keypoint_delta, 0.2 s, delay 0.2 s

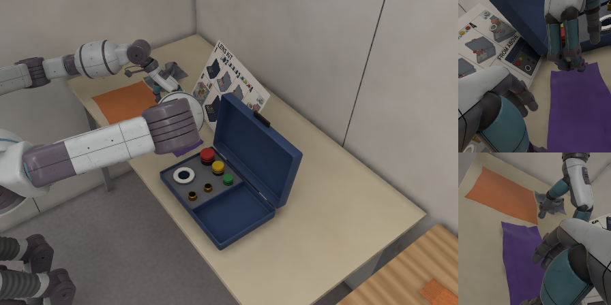R -199 1181 1236, 0 100 4, -18 -4 98, 66, tips 21 15 153, 30 101 154, 6 101 154. L -226 1183 1420, 5 100 -2, -93 5 37, 66, tips 21 -14 153, 30 -101 154, 6 -101 154. Base. Camera 1263, 1 72 70, 100 -2 0

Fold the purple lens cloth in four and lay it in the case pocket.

R486502515519498496484501495t500500500i500500500 L517503487504498511481503487t500500500i500500500 B500500500
